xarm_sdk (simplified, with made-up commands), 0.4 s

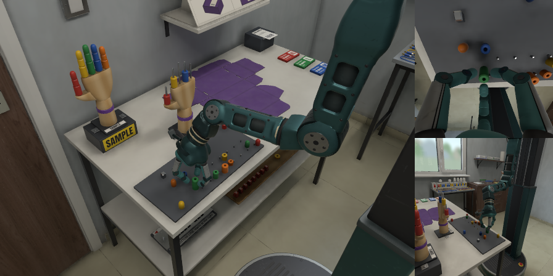R 375 141 54, 0 0 -100, -45 -89 0, 30, tips 0 -23 152, 20 12 152, -21 12 152. Base. Camera -147 542 790, 57 -49 -66, -66 -75 -1
arm.set_servo_cartesian([374.9, 140.5, 53.8, 179.8, 0.0, -26.8])
arm.set_gripper_position(175)
arm.move_thumb(0.0, -23.3, 151.8)
arm.move_index(20.1, 11.6, 152.2)
arm.move_middle(-20.8, 12.0, 152.1)
base.move(0.0, 0.0, 0.0)

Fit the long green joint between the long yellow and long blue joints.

arm.set_servo_cartesian([375.1, 140.6, 54.0, 179.8, 0.0, -26.8])
arm.set_gripper_position(122)
arm.move_thumb(0.0, -19.3, 151.8)
arm.move_index(16.1, 9.6, 152.2)
arm.move_middle(-16.8, 10.0, 152.1)
